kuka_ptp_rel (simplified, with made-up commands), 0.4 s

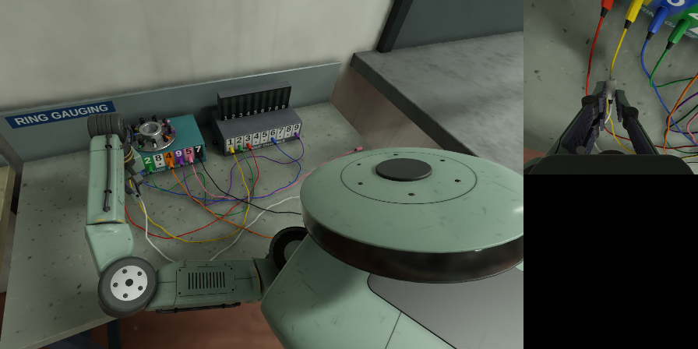R joints -57 108 76 92 -109 -103 -31, 729 74 84, -1 0 -100, -13 -99 0, 13. Torso joints 582. Base. Camera 168 288 792, 34 -55 -76, -80 -60 8

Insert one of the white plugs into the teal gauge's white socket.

PTP_REL {A1 11.98, A2 -1.03, A3 1.43, A4 -1.77, A5 1.69, A6 0.92, A7 10.14}
GRIP(0.0)
SET_torso({t1 1.3})
